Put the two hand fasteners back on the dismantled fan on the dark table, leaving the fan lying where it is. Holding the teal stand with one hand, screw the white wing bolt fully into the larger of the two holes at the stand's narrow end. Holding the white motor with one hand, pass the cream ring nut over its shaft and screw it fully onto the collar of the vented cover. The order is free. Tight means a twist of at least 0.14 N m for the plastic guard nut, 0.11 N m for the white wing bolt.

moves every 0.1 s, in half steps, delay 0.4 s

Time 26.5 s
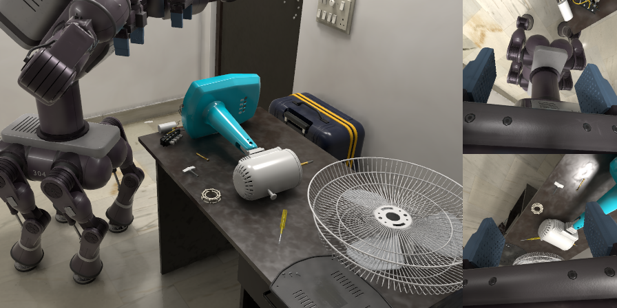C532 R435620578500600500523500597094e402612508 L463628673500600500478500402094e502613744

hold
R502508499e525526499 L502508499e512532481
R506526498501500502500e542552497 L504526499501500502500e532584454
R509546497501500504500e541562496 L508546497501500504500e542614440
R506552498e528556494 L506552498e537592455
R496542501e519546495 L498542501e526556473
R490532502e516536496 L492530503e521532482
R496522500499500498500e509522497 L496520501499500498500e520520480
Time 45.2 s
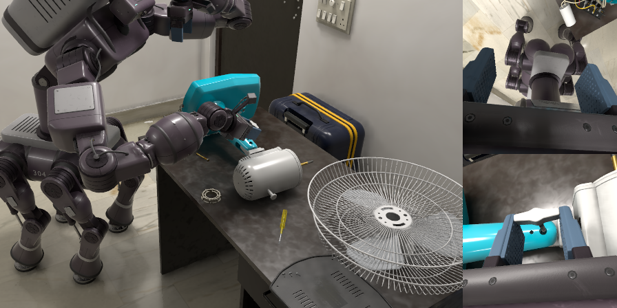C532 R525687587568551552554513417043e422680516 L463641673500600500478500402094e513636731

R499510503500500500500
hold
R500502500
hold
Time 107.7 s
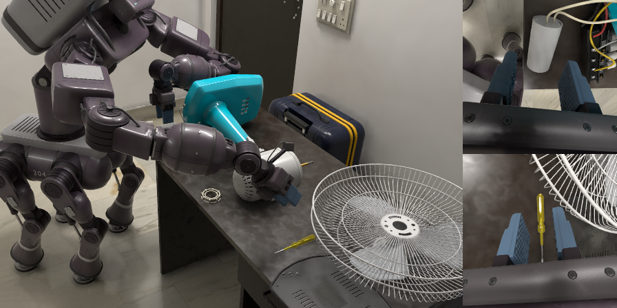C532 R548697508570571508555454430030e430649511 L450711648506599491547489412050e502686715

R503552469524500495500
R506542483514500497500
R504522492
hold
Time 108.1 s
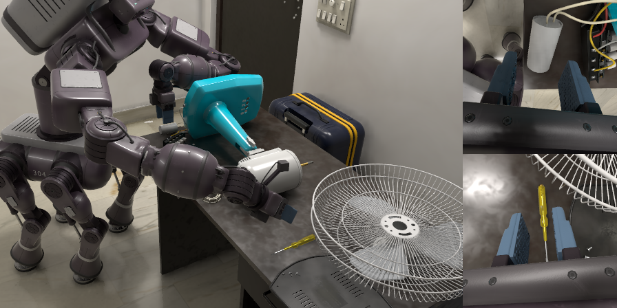C532 R545703499573562529554474420030e431660514 L450711648506599491547489412050e502686715

hold
hold
R500502500
R503502501500500500497
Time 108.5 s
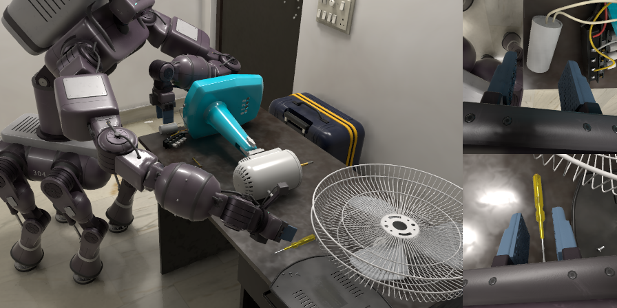C532 R545710495574558534554480418030e435665517 L450711648506599491547489412050e502686715

R514512508500498500500
R528526518501498502497
R533532520501498502500
R528526518501498502500
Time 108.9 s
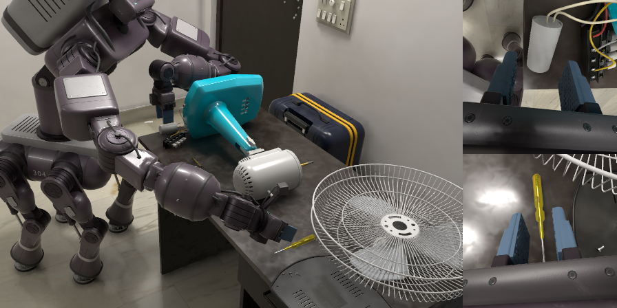C532 R545710495574558534554480418030e435665517 L450711648506599491547489412050e502686715

R516514509
hold
hold
hold
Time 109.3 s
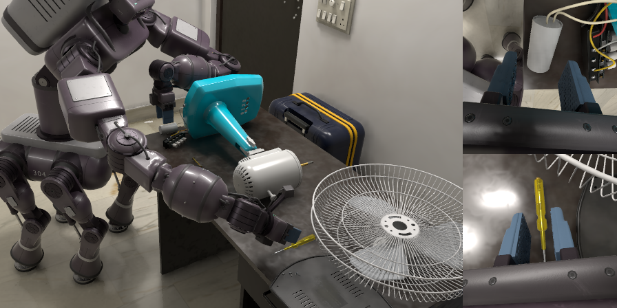C532 R550715498573559535555481419027e443668523 L450711648506599491547489412050e502686715

R505512502
R510522503
R510524505
R507516502
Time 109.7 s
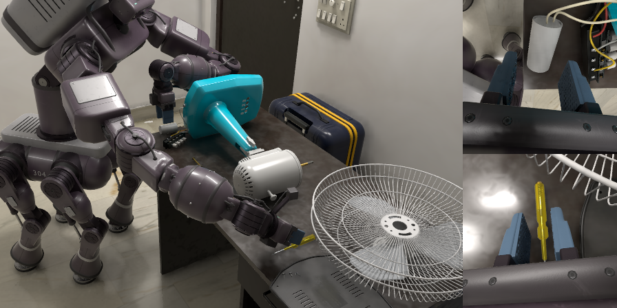C532 R552716499572559536555481419027e445669524 L450711648506599491547489412050e502686715

R503506501497500499500
hold
hold
R503506501500500500497
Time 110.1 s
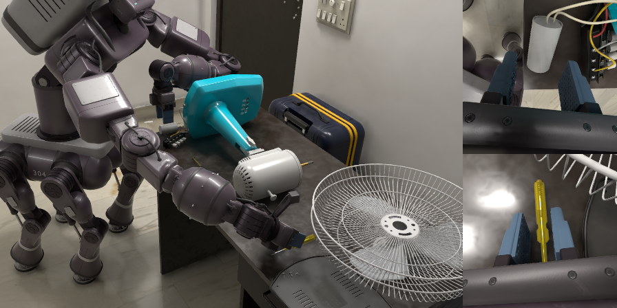C532 R553720500572559536555481419027e449671528 L450711648506599491547489412050e502686715

hold
hold
hold
R503504501500500500497
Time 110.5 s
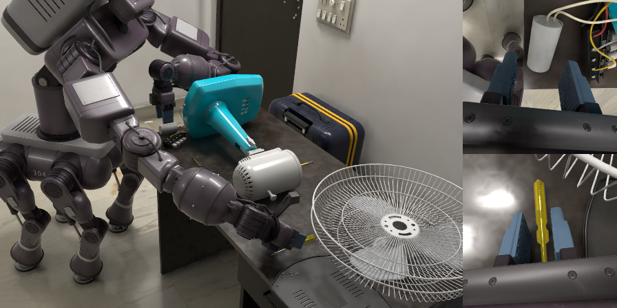C532 R553720500573559535555480419027e449671528 L450711648506599491547489412050e502686715

hold
R503504501500500500497
hold
R501504502500500500497
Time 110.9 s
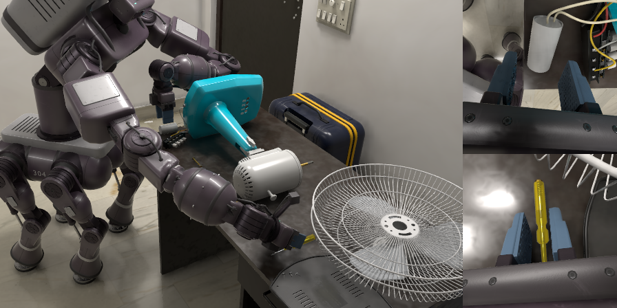C532 R553720500572559535555481419020e449671528 L450711648506599491547489412050e502686715

hold
R501502502500500500497
hold
R501502502500500500497
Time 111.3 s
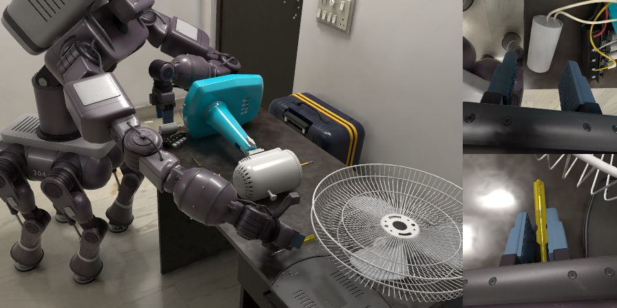C532 R553720500572559536555481419018e449671528 L450711648506599491547489412050e502686715

R496502506498498501500
R492502514497492499497
R487502522496484500500
R483500530496478500500
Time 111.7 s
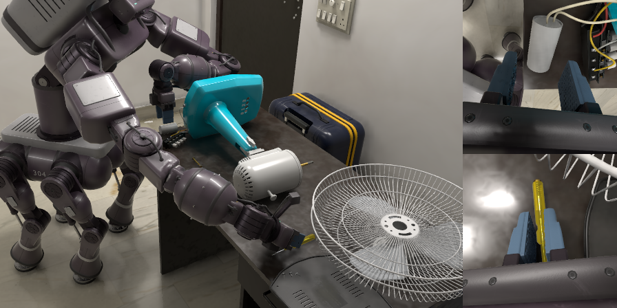C532 R553720500572559535555481419013e449671528 L450711648506599491547489412050e502686715

R480500533496472500500
R479500535496468500500
R481500537496464500500
R481500537496462500500
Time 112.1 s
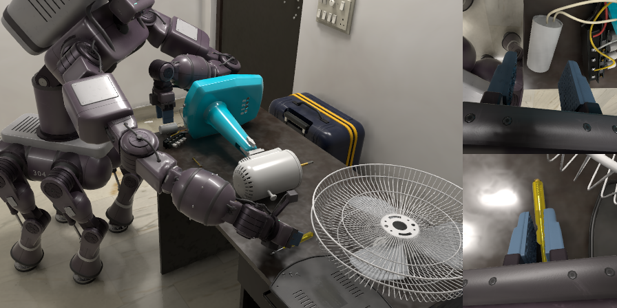C532 R552720503570560539561479424013e446671526 L450711648506599491547489412050e502686715

R485500535495460498500
R485500533495462498500
R488500530497468499500
R491500522497474499500
